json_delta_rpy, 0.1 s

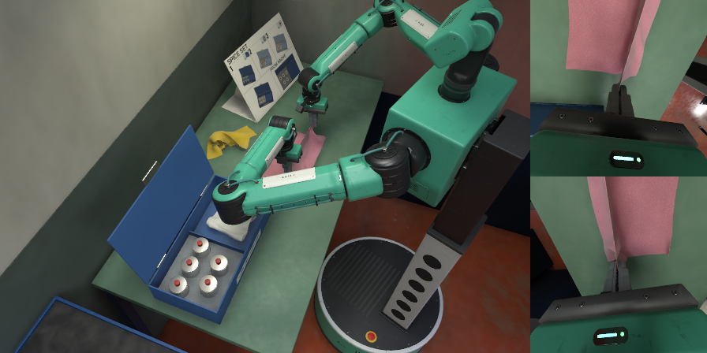R 519 -85 951, -15 -5 -99, 93 33 -16, 2. L 445 169 950, -14 -5 -99, -93 -33 15, 2. Base. Camera -140 946 2135, 42 -46 -78, -75 -66 -1

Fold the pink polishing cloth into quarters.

{"right": {"position": {"x": 7.8, "y": 3.1, "z": -4.2}, "rotation": {"roll": -0.4, "pitch": 1.2, "yaw": 0.0}, "grip": 0.00}, "left": {"position": {"x": 9.0, "y": 2.8, "z": -4.1}, "rotation": {"roll": -0.4, "pitch": 1.2, "yaw": 0.0}, "grip": 0.00}}
